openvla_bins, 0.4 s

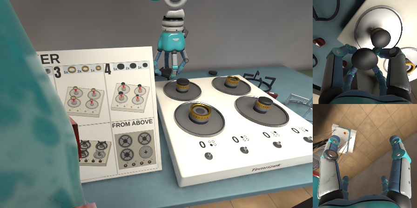R 407 137 -190, 1 78 62, 15 61 -78, 126, tips 0 -73 123, 72 0 123, 0 72 123, -72 0 123. L 45 -112 469, 0 79 61, 98 -11 14, 50, tips 0 31 122, 31 0 122, 0 -33 122, -32 0 122. Base. Head 52 38. Camera 339, 0 -79 -61

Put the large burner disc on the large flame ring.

128 128 128 128 128 128 255 128 128 128 128 128 128 128 128 128 128 128 128 170 166 81 128 128 128 72 128 128 128 128 128 128 128 128 128 128 128 128 128 128 128 128 128
